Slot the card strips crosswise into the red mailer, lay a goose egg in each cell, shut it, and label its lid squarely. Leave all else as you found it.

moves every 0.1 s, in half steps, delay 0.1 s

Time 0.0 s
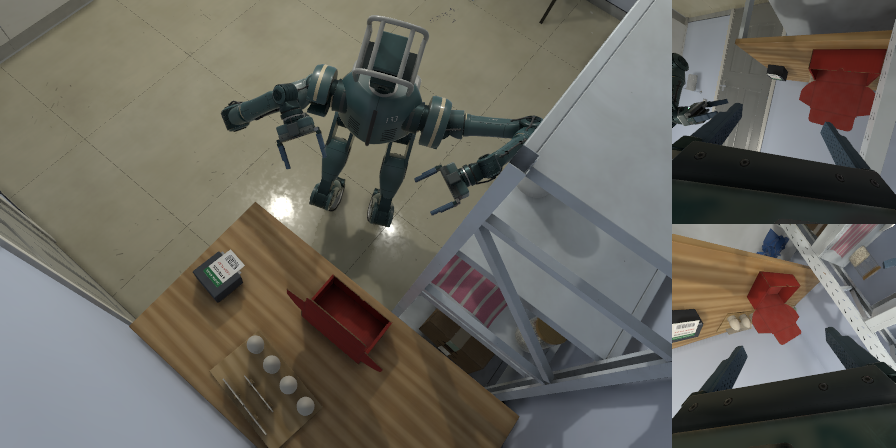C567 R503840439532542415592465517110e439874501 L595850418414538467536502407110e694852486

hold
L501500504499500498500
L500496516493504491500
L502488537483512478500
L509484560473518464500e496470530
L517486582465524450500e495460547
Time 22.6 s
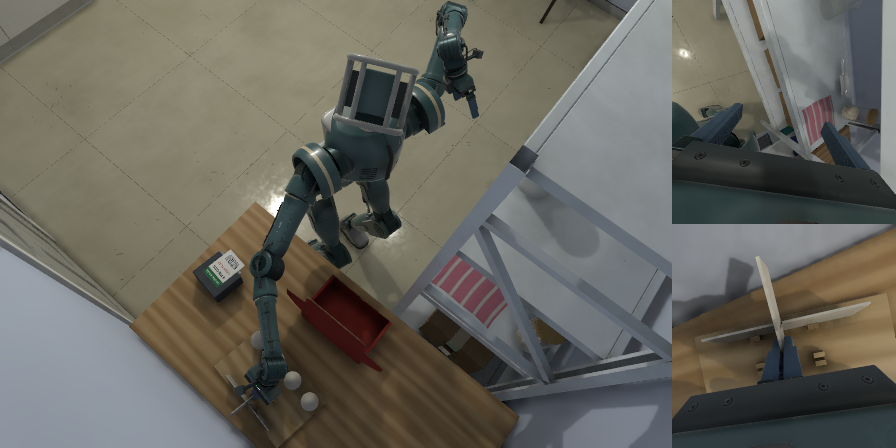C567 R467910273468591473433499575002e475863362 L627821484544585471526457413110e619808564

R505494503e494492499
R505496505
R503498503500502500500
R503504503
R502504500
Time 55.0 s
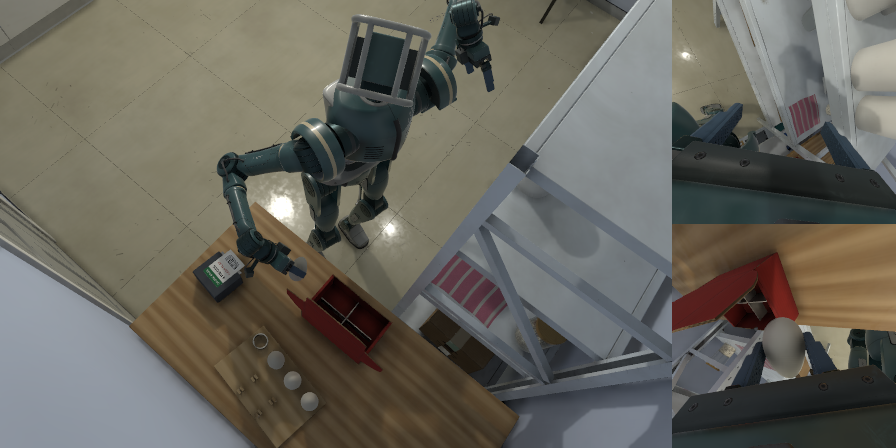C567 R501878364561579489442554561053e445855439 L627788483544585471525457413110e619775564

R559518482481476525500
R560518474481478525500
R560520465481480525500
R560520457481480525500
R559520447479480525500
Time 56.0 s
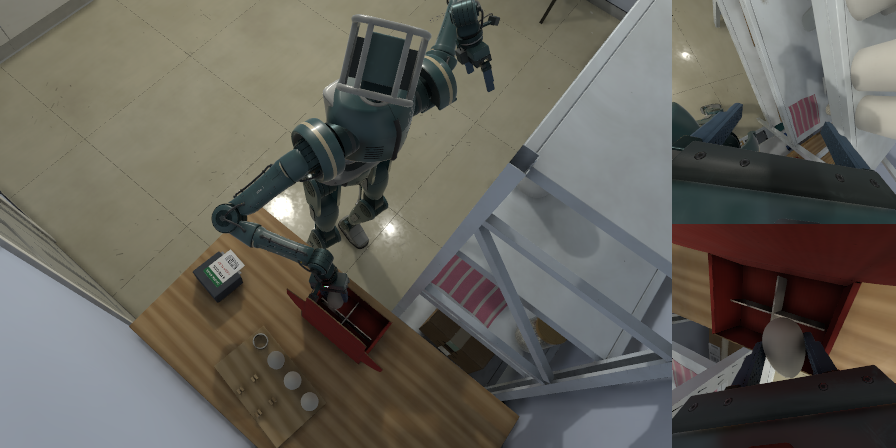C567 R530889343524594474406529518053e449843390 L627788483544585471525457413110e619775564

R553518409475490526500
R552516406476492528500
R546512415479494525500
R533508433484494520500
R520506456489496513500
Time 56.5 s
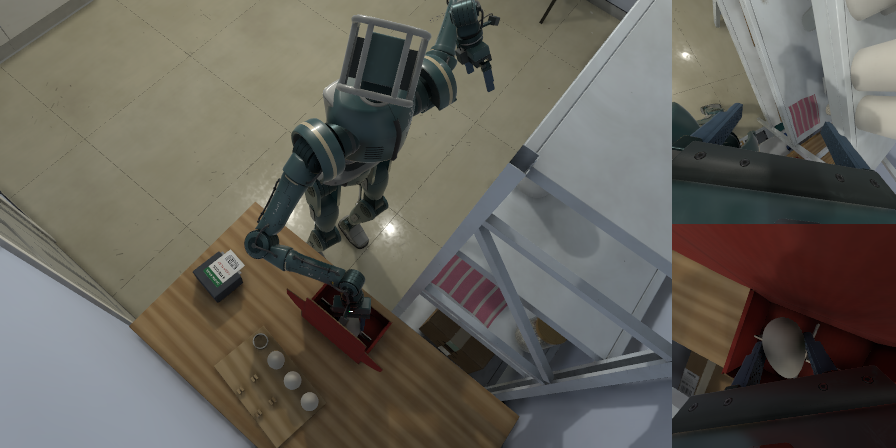C567 R542893321505590457401508506053e473856377 L627788483544585471525457413110e619775564

hold
hold
hold
R500500500
hold
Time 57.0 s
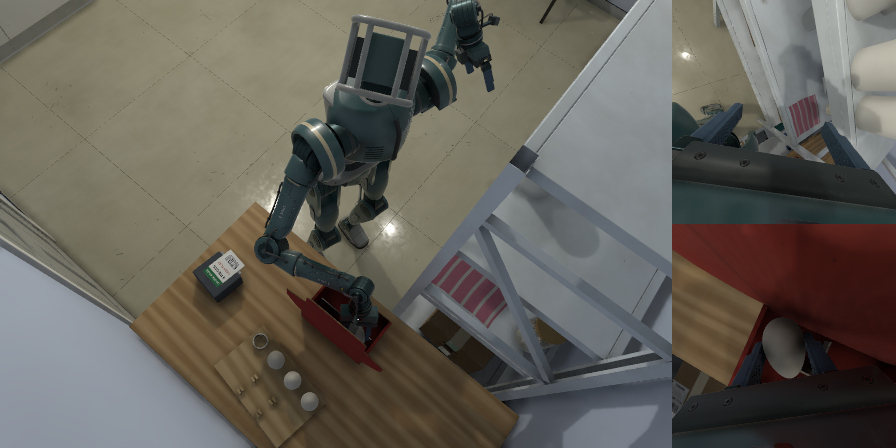C567 R545894315501588453400503504053e479857375 L627788483544585471525457413110e619775564

hold
hold
R493518497500496500500
R488536495502494501500
R488546495502494501500
R495542495502496500500
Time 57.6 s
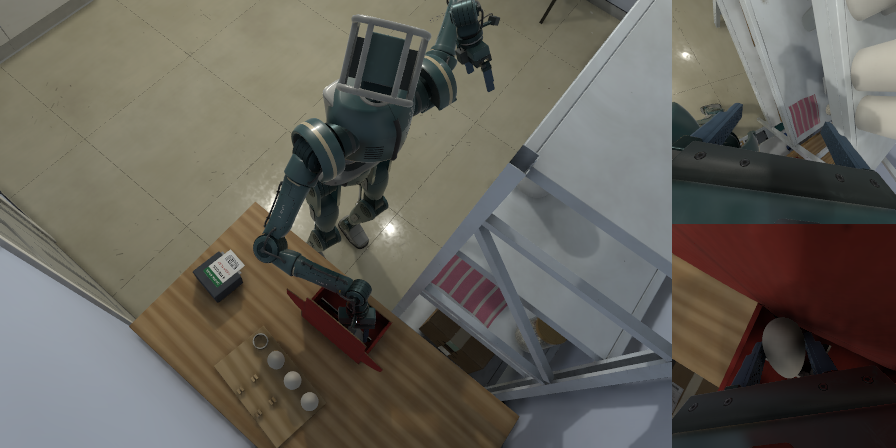C567 R544899314501589454400502502053e477857376 L627788483544585471525457413110e619775564

R498542499
R498540500
R500536500
R500532500
R500526500
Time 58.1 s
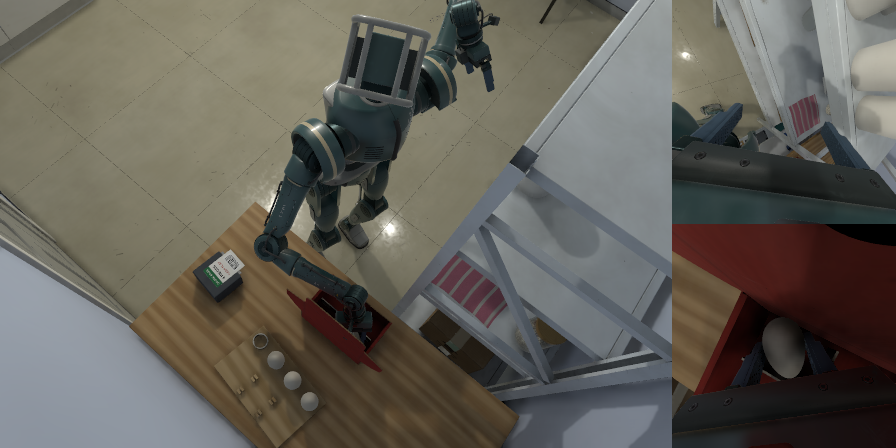C567 R543910314502589455400503500053e478860378 L627788483544585471525457413110e619775564

R500518500
R500510500
hold
hold
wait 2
R500502500500500500510
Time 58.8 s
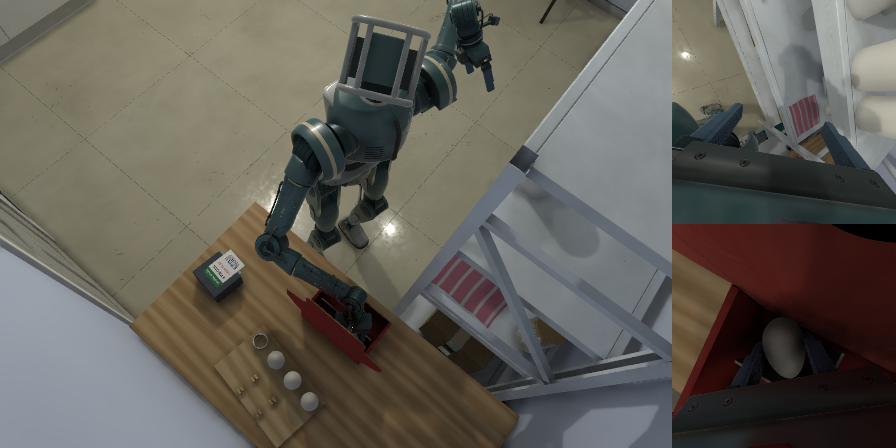C567 R543913314502589454400503500053e478861379 L627788483544585471525457413110e619775564

R500502500500500500505
R500500500
hold
R500486500
R500462500
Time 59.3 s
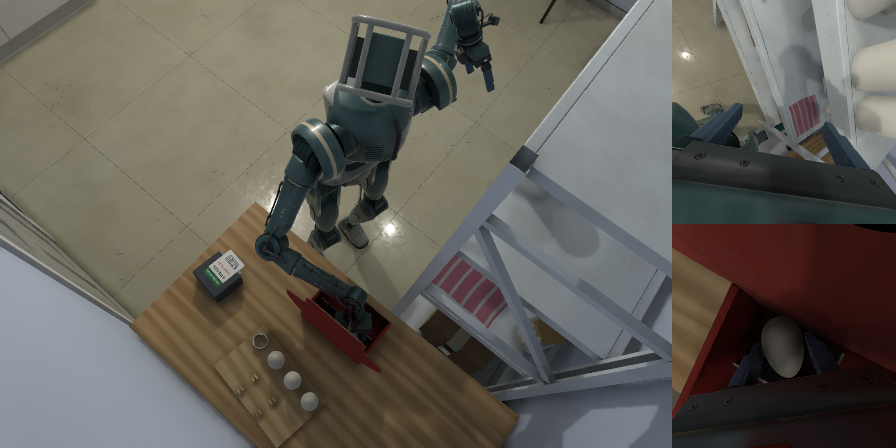C567 R543913314502589454400502500058e478861379 L627788483544585471525457413110e619775564

R500438502
R499426504
R492432527504504493513e472474494
R482448564512508481500
R472462591516512472500
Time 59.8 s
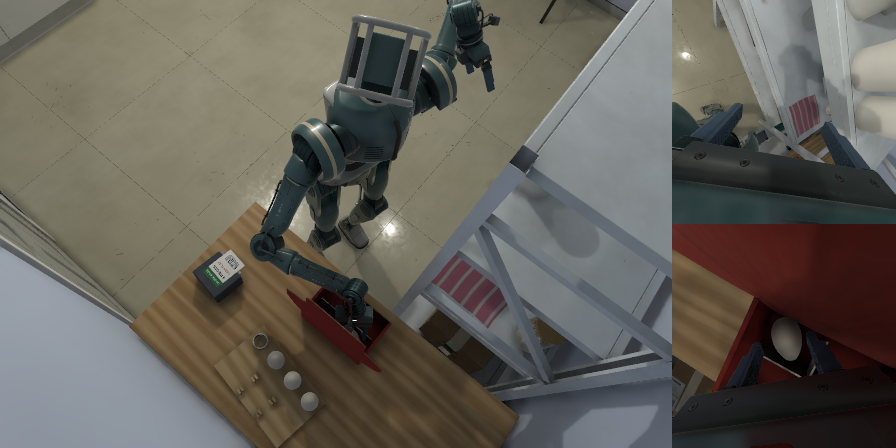C567 R542897318505590456400506502065e475857377 L627788483544585471526457413110e619775564

R466468599519514469500
R463470589519514469500
R463470577520514471500
R462466566520514473500
R460462555520512473500
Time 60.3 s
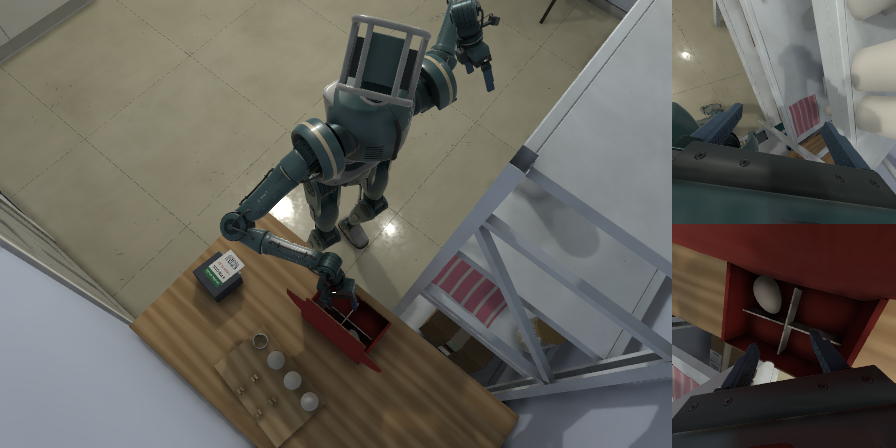C567 R533889340525592469407531517071e453847388 L627788483544585471526457413110e619775564

R454460548520512473500
R446454541520512473500
R438450535520512473500
R432446526522514472500
R430446518525514474500
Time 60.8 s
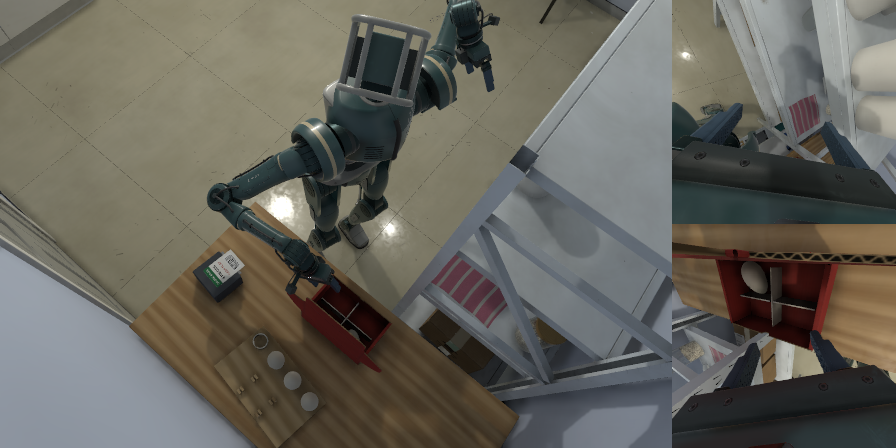C567 R520877352545587482420549534071e442847409 L627788483544585471526457413110e619775564

R430446506527514473500
R429448496527514473500
R429450488527516473500
R430452482527516475500
R430458473527518477500
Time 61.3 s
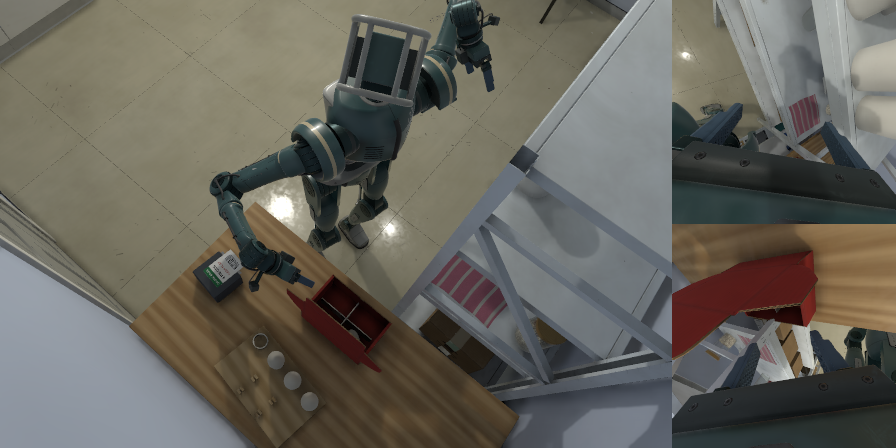C567 R502863353564577494439555557071e442851421 L627788483544585471526457413110e619775564

R432462465526520478500
R437470459526520478500
R440478457526522479500
R444488454524524482500
R449496450524524482500
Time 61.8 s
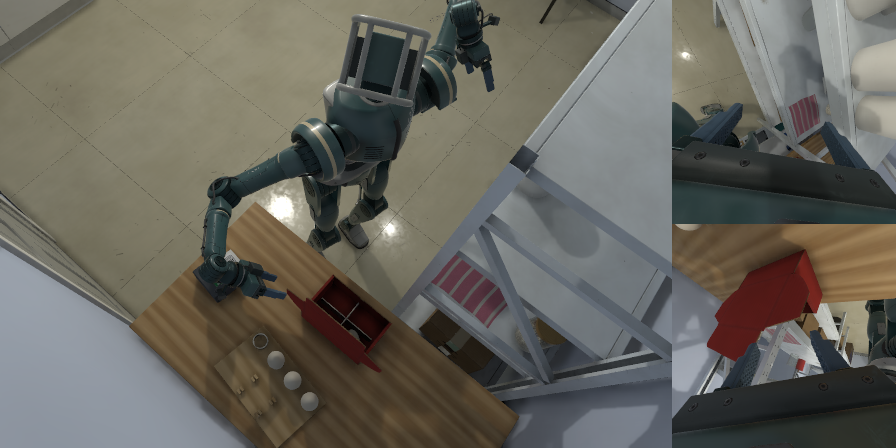C567 R485855343577563497463549579071e441848415 L627788483544585471525457413110e619775564

R457504448523526482500
R463514447523528482500
R467522448521530483500
R472530449521530485500
R478538452519532485500
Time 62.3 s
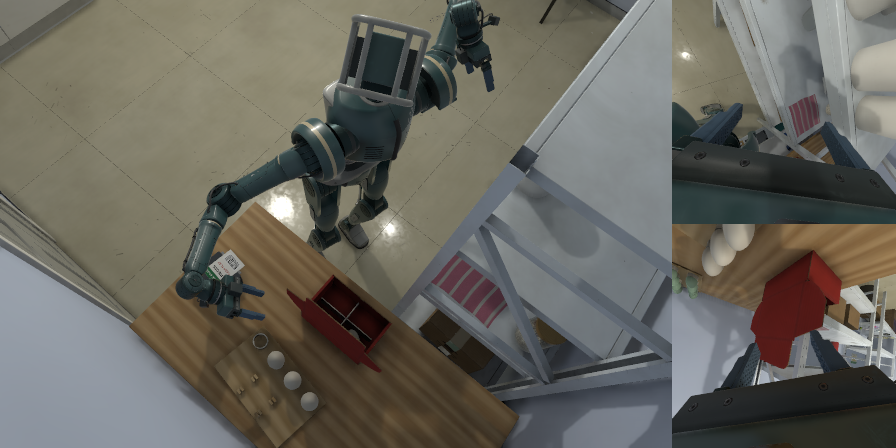C567 R474858330585552489491535593071e442846408 L627788483544585471525457413110e619775564

R483546453517534486500
R487554454515534486500
R492558457515534486500e512520499
R497564460515534486500e515526505
R501570461513536487500e518532508
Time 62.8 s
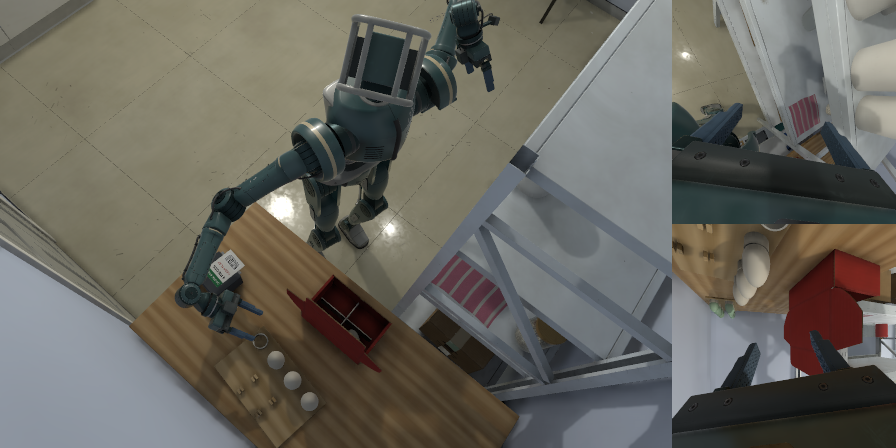C567 R471871318585544471523519595071e445850406 L627788483544585471525457413110e619775564

R504576464511536487500
R507578468511536487500
R510580471511536487500
R510580473509534488500
R509568479506530490500
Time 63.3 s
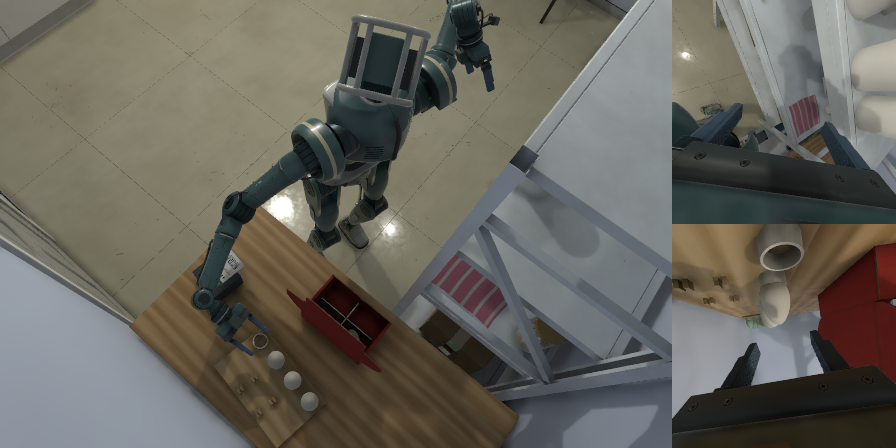C567 R473891309577538449554505584071e451860408 L627788483544585471525457413110e619775564

R507552486504522493500
R504528493503512497500
hold
hold
hold
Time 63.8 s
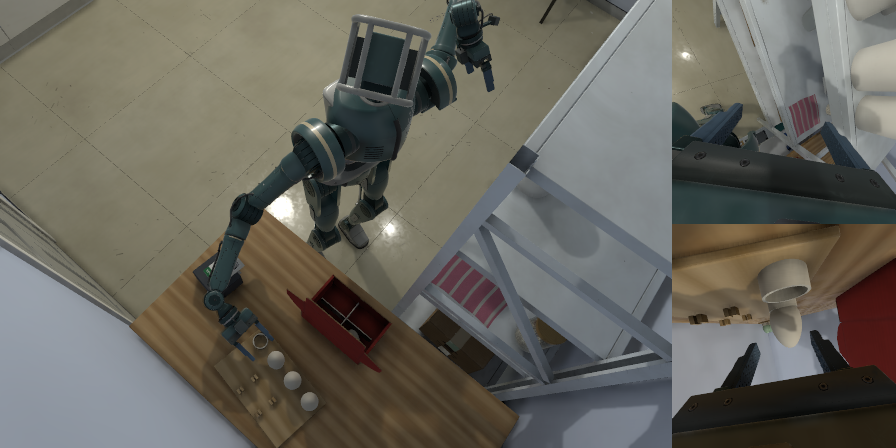C567 R475900306571537440564500576071e457866410 L627788483544585471525457413110e619775564

hold
R515514492
R531528484
R538532479
R535524475
R531518474
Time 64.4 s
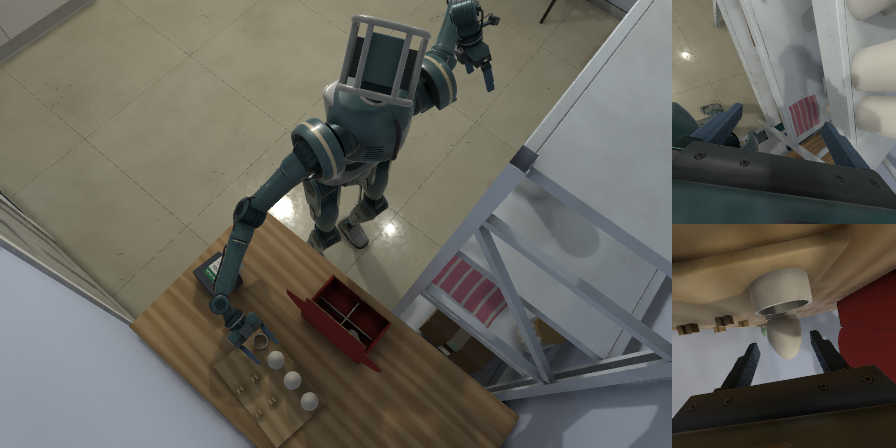C567 R480905304571537440564500577071e460867407 L627788483544585471525457413110e619775564

R527516477
R517510486
hold
hold
R499500502500500500495
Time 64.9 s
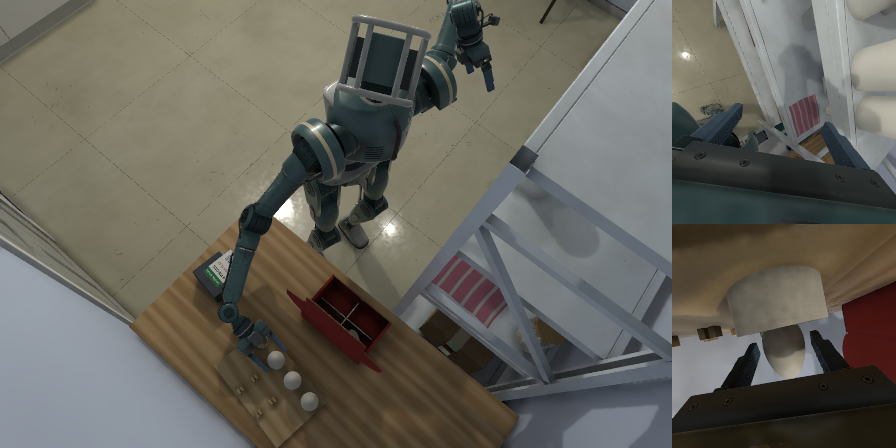C567 R485908299571537440564500577071e464868403 L627788483544585471525457413110e619775564

R500500500
R500500500500500498495
R500500500500500500495
R500500500500500500495
R500500500500500500495
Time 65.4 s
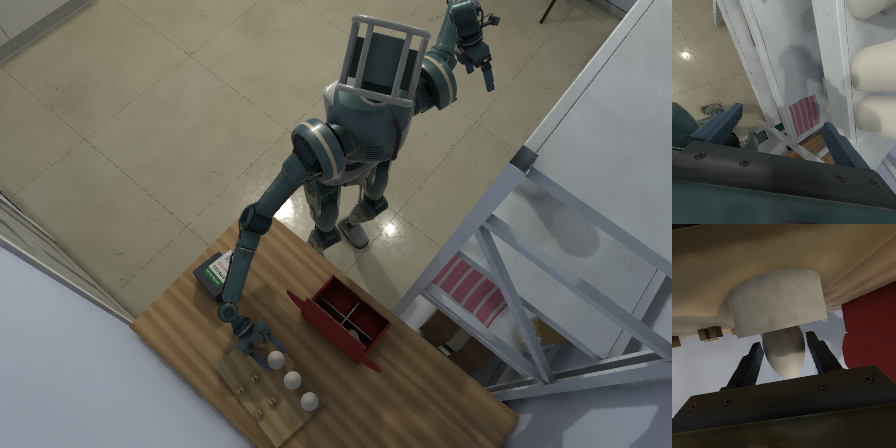C567 R485908299571536440564500577061e464868403 L627788483544585471525457413110e619775564

R500500500500500500495
R500500500500500500495
hold
R500500500500500500495
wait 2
R501474498
R501448494499496502500
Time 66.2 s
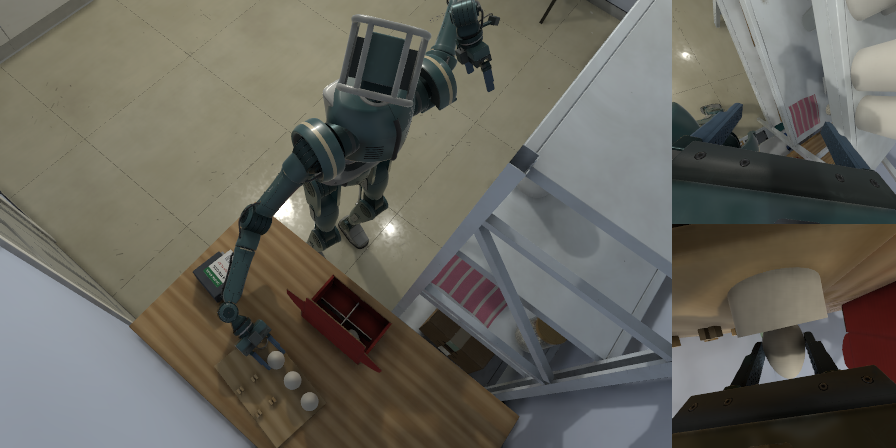C567 R485908299571536440564500577054e464868403 L627788483544585471525457413110e619775564

R502430481492490510500
R503430469490482519500
R507426461487476524500
R508424463485474524500
R512424473485472524500
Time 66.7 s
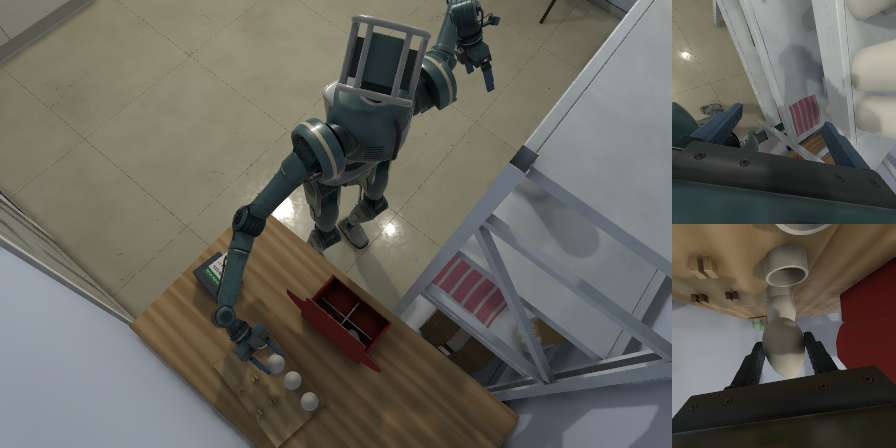C567 R486892293573541446554512583054e459861397 L627788483544585471525457413110e619775564

R516424480485472524500
R521424485483472525500
R525426492483472523500e486452468
R529428499483472523500
R530428503483472523500
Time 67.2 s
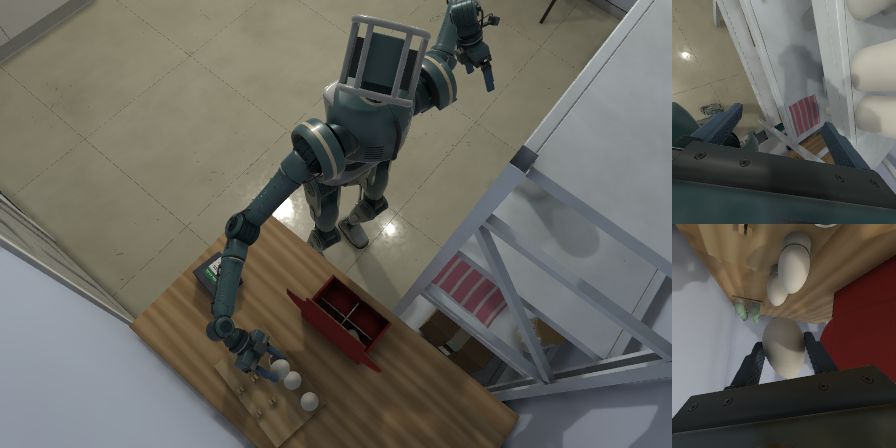C567 R490872288575551459527533590054e456849386 L627788483544585471525457413110e619775564

R531430509483472523500
R534428513483472523500
R537432518483472523500
R538432522482472521500
R539434528482472521500
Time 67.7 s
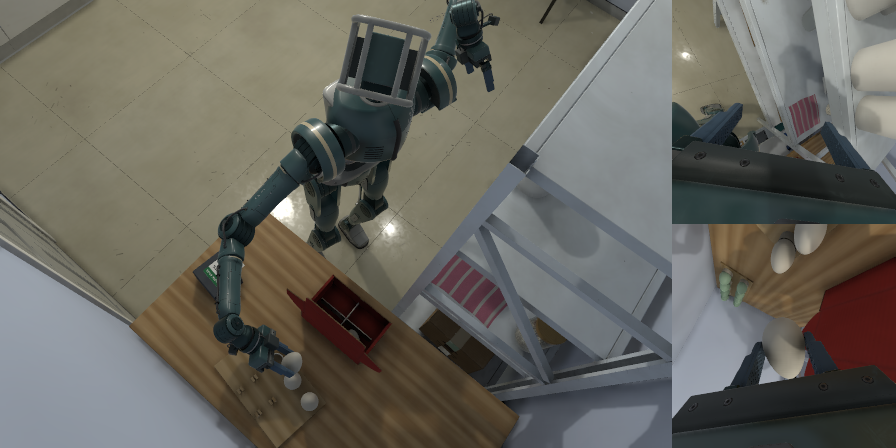C567 R498854290573561469495550587054e454838381 L627788483544585471525457413110e619775564

R540438530482472521500
R541440534480472521500
R544442537480472521500
R545446541480472521500
R545448543480472521500
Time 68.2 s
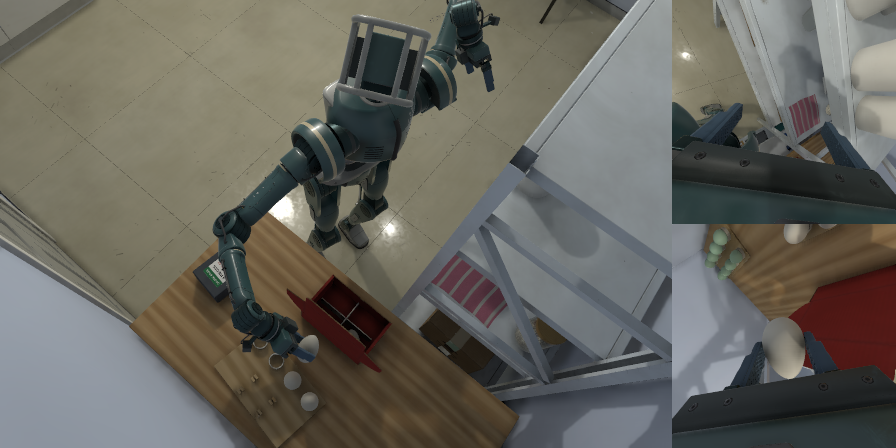C567 R509838298567571476464559572054e452828378 L627788483544585471525457413110e619775564

R545452545480472521500
R546454547480474521500
R544460549478474522500
R545466551478474522500
R543474552478476522500
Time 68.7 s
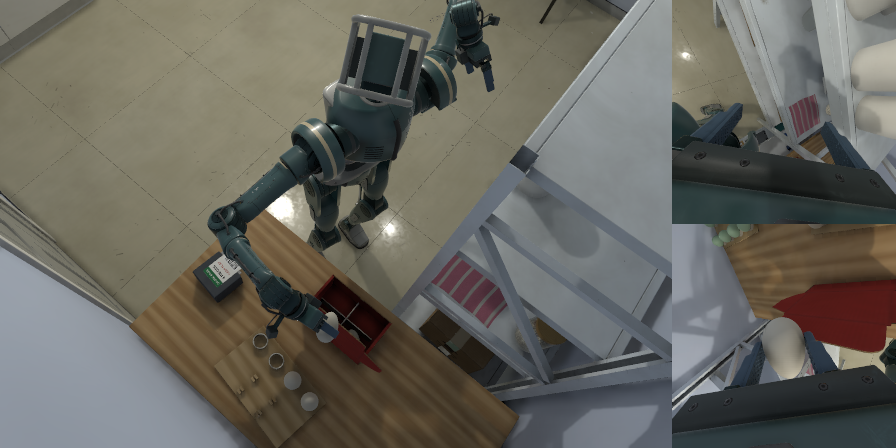C567 R520826310557579477436560549054e450817377 L627788483544585471526457413110e619775564

R543478552478476522500
R541488554478476522500
R540498554479476523500
R536512555479478525500
R534524556480480527500
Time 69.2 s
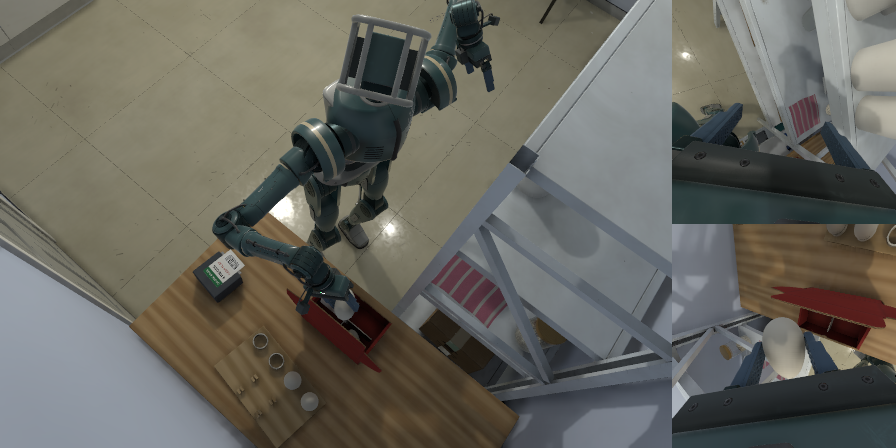C567 R531822324545585472417552521054e455818373 L627788483544585471526457413110e619775564

R527544553480482527500
R518564549480484529500
R506588542485488530500
R495604532488492529500
R484614520492496527500
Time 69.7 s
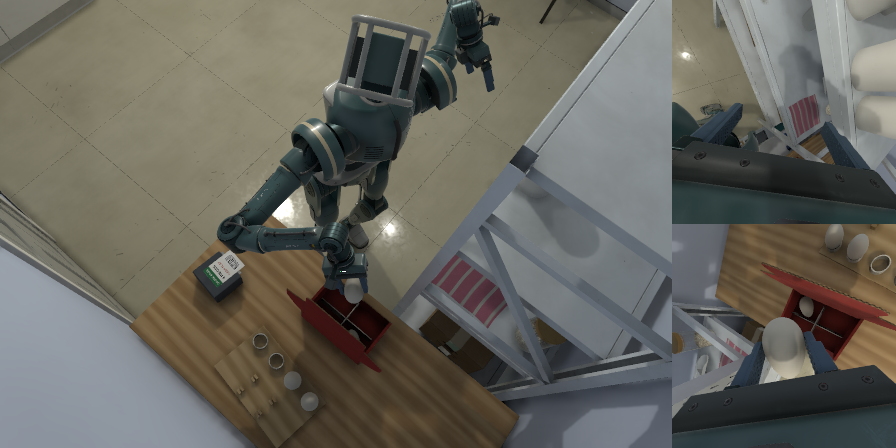C567 R537835337527588462404530500054e457821371 L627788484544585471526457413110e619775564

R476616512496500526500
R472614503499502523500
R469612497501504520500
R465612492502504518500
R463612490504506516500
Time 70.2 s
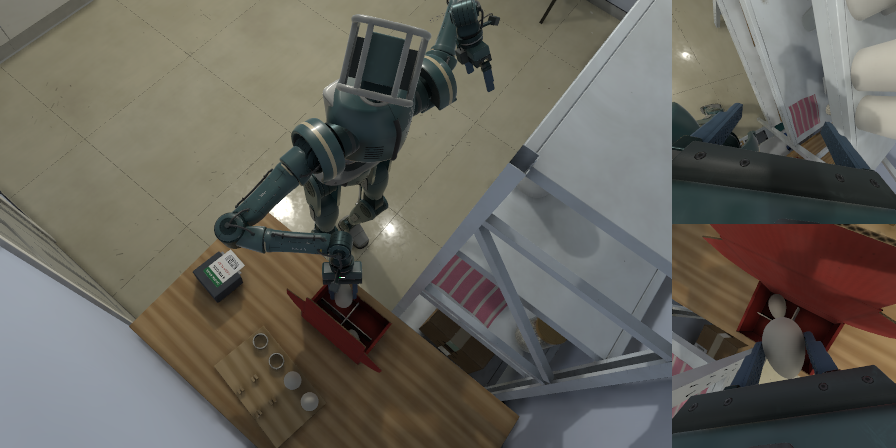C567 R531865339508591459400508498054e453823375 L627788483544585471525457413110e619775564

R462608486506506515500
R464600486506506515500
R471582488505506511500
R478558493504504507500
R487530497
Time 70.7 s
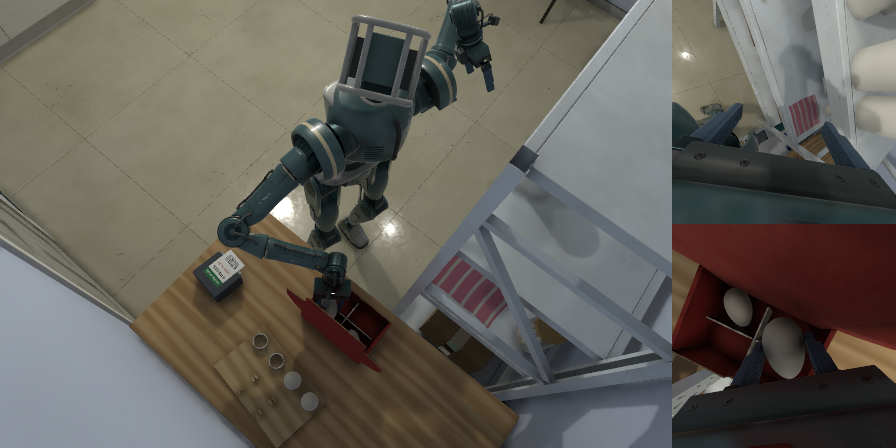C567 R522892336494593463400494503054e454830377 L627788483544585471525457413110e619775564

R496510499
hold
hold
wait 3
R502496500
hold
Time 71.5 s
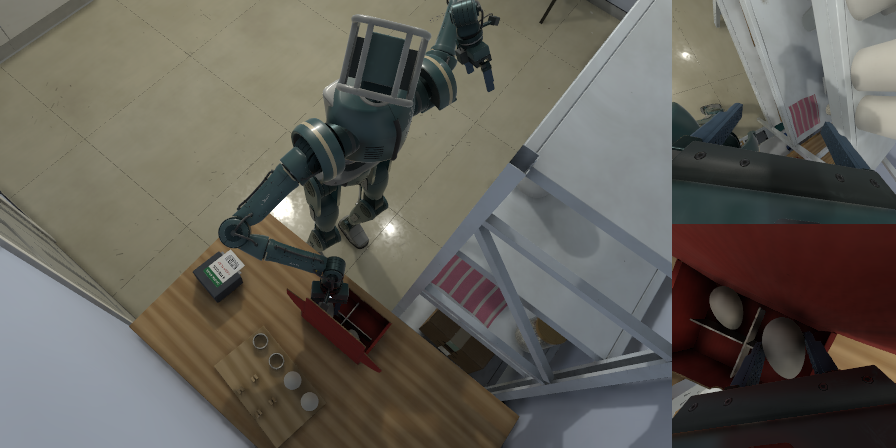C567 R520896336492593464400493504054e454831377 L627788483544585471525457413110e619775564

hold
hold
R495514489492500500500
R493530479484500502500
R494542483488500501500
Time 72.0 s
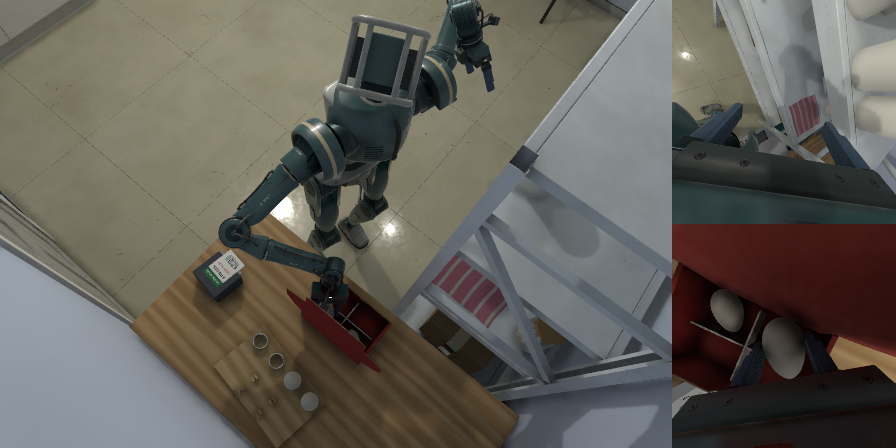C567 R520898334492592461400493504054e454832377 L627788483544585471526457413110e619775564

R496546491494500499500
R498546499
R500544500
R500536500
R500526500
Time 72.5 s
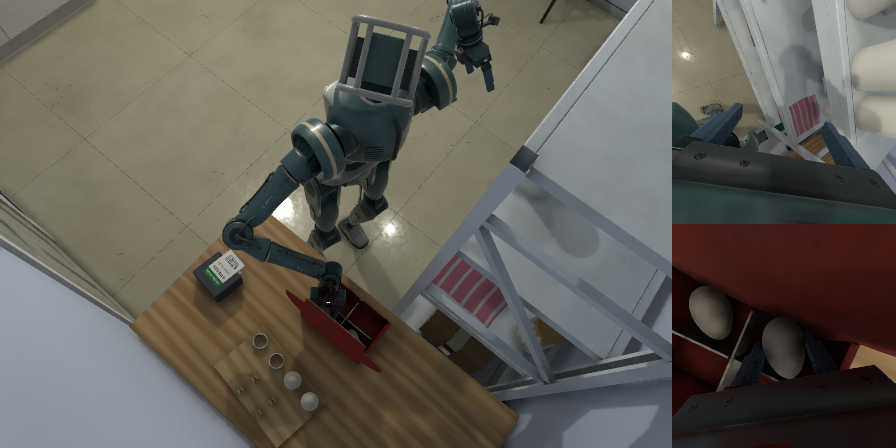C567 R519910332492590457400493504054e455838379 L627788483544585471525457413110e619775564

R500512500
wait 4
R500500500500500500510
R500500500500500500505
hold
R500498500
hold
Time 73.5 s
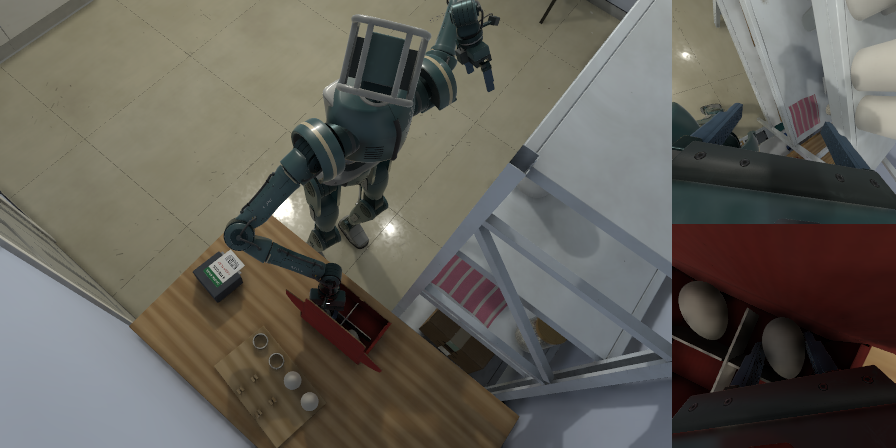C567 R519912332492590457400493504056e456840379 L627788483544585471525457413110e619775564

hold
R500488500
R500464500
R500440500
R500426502502500500500
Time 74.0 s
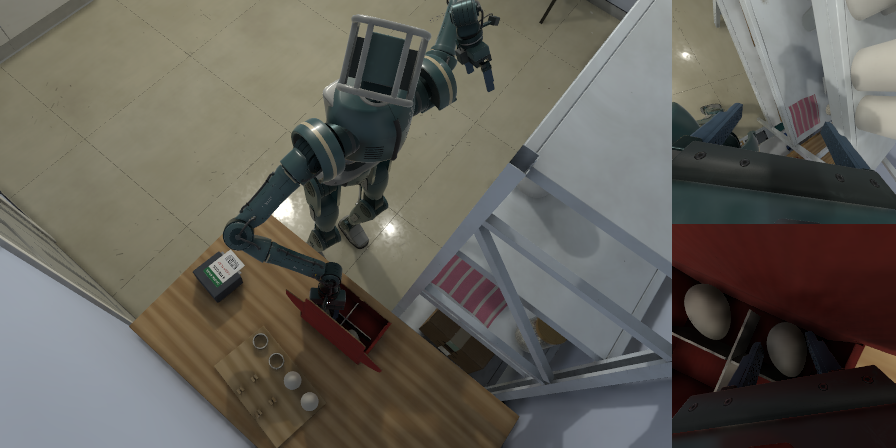C567 R519909332492590457400493504059e455838379 L627788483544585471525457413110e619775564

R504426516507504494511
R506432535515510484500
R510440549521514477500
R510446553525514474500
R512450551527516473500
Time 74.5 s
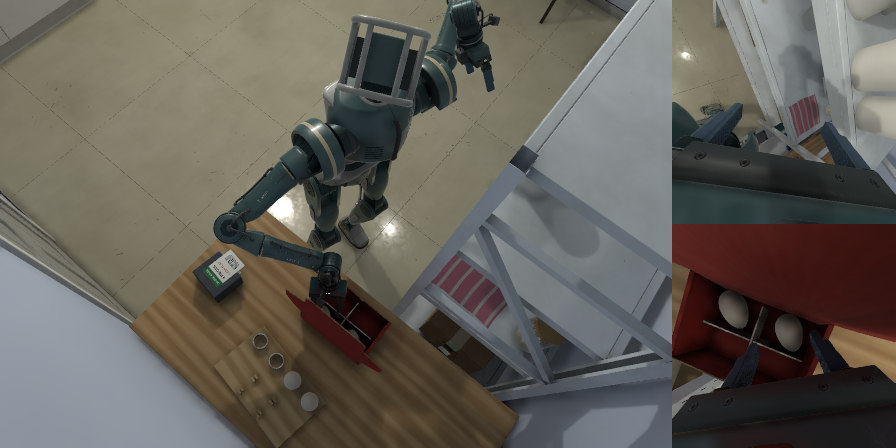C567 R520891338499594465401502510070e451824378 L627788483544585471525457413110e619775564

R511452547527516475500
R510450541527516475500
R508446535527518475500e487420522
R507444529527518477500e488428526
R504446524527518477500e490436529
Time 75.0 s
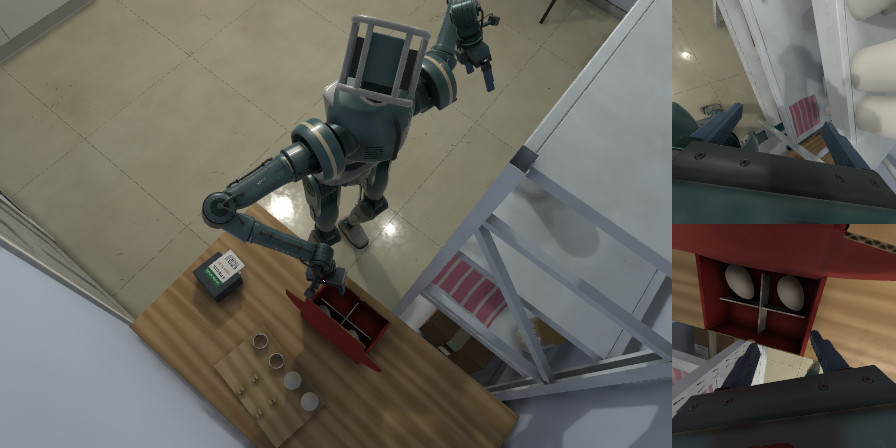C567 R523877350517598486406520528070e446803382 L627788483544585471526457413110e619775564

R502444518530518479500
R501442512530518479500
R499442506528518479500
R498442500528518481500
R496440493531520482500
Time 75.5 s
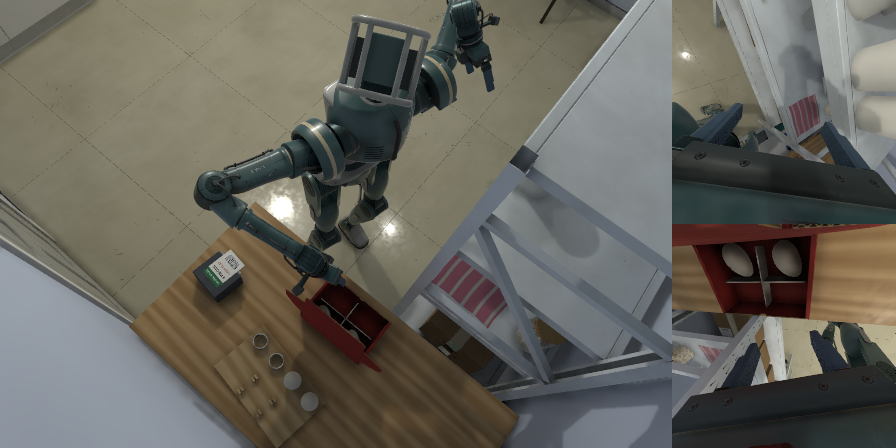C567 R523863354535593506417528549070e443790390 L627788483544585471525457413110e619775564

R494440485531520482500
R491440478529522483500
R489440472529522485500
R485444464529522485500
R483448455528522487500
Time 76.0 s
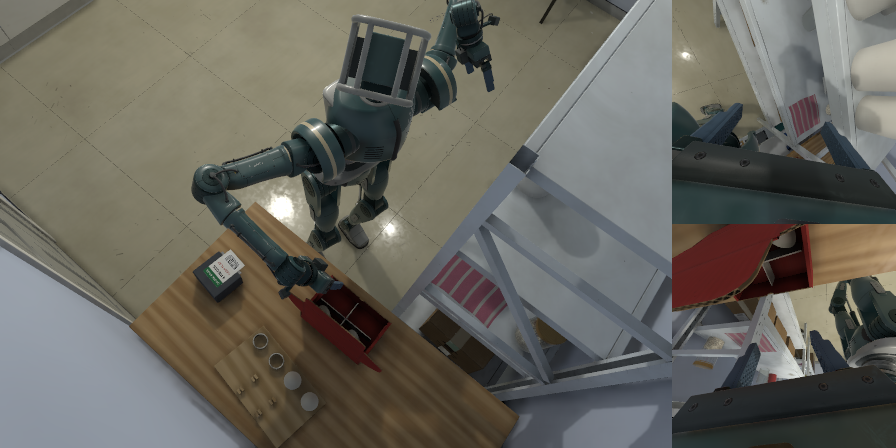C567 R521847350552583521433524570070e442789392 L627788484544585471525457413110e619775564

R481450445528524487500
R479454437526526490500
R475462430525528492500
R471470422525530492500
R468480417523532493500
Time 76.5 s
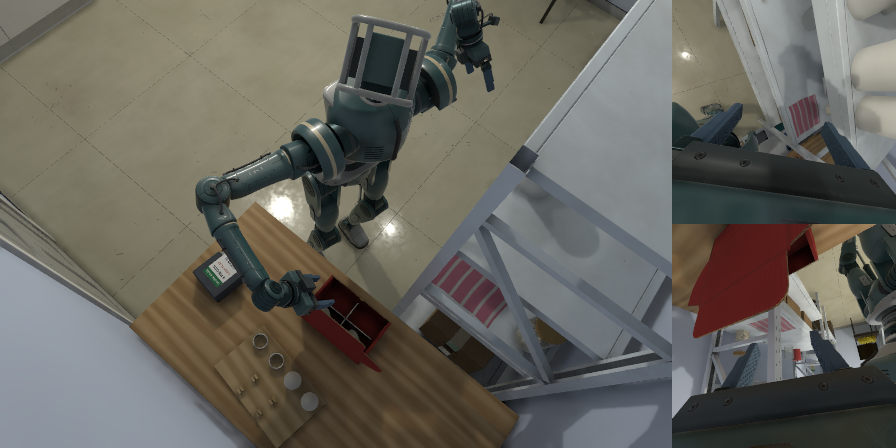C567 R516834335566571526454511588070e444797386 L627788484544585471525457413110e619775564

R467490413519532493500
R465506412517534494500
R465520412515536494500
R465534414511538493500
R466550418507538494500
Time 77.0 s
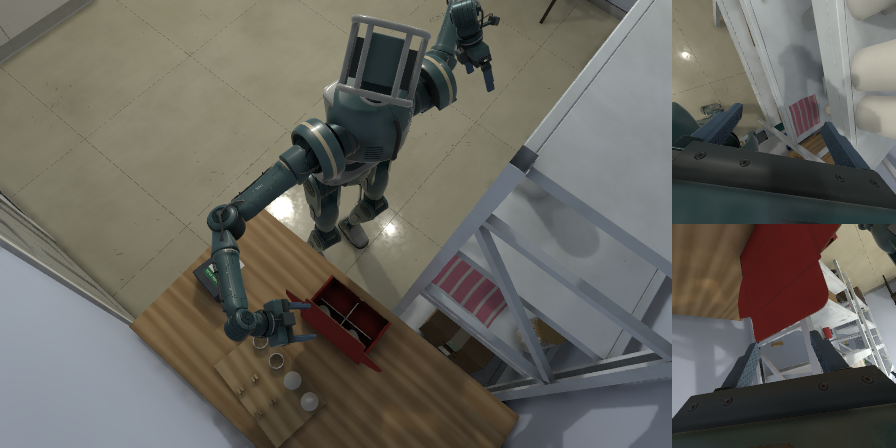C567 R507833313577562517482496598070e451816376 L627788483544585471525457413110e619775564

R466564426503540495500
R466576434499540494500
R466588444496540493500
R469596454494538491500
R471602464494538491500
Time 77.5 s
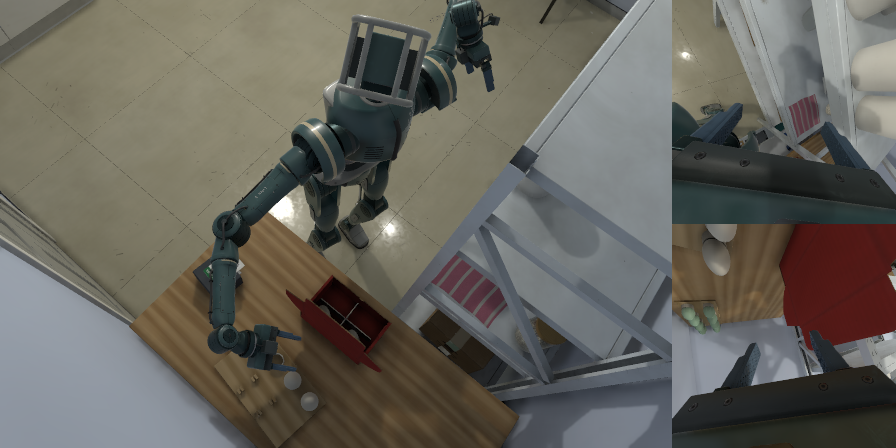C567 R499850295582556490516493598070e452822376 L627788483544585471525457413110e619775564

R473606473491536490500
R475612483489534490500e490566537
R474612494489532490500e500596545
R475610500489530488500
R479606505489528488500
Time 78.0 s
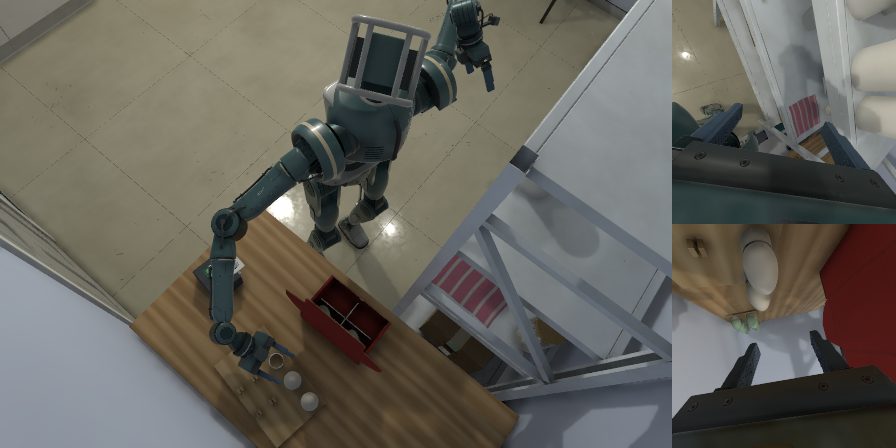C567 R492878289579547461545497589070e450836384 L627788483544585471526457413110e619775564

R483596508489524490500
R487574507492520494500
R493546504495512495500
R498520500
hold
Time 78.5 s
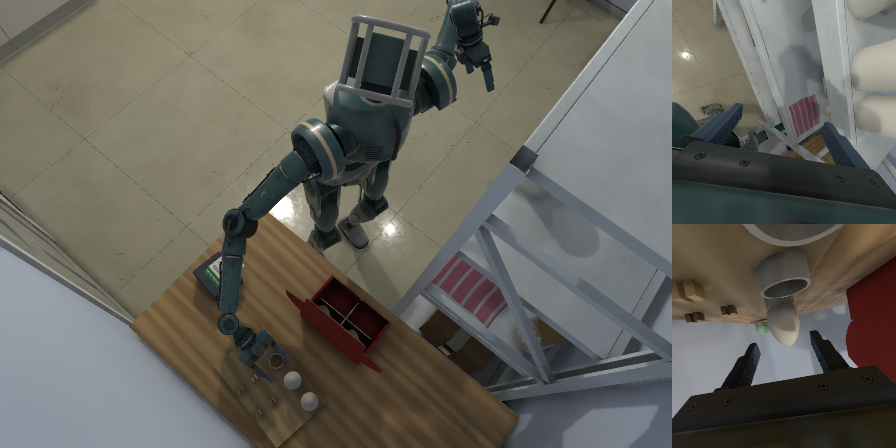C567 R488900291574536443561500579070e455854393 L627788483544585471525457413110e619775564

hold
hold
R515514492
R529528483
R538530477
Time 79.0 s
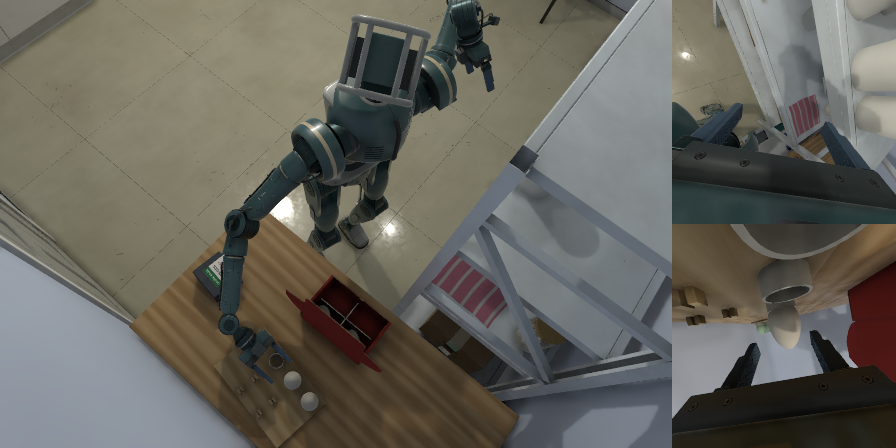C567 R489901290574536443561500579070e456854392 L627788484544585471525457413110e619775564

R536524477
R532520478
R528514479
R518508488
hold
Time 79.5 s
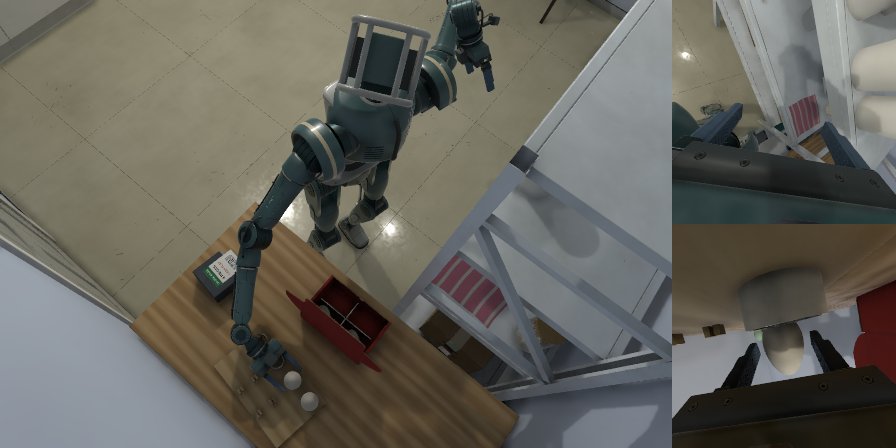C567 R498907284574536443561500579070e466858384 L627788484544585471525457413110e619775564

hold
R500498500500502500495
hold
R500500498500500500500
R498500499500500500495
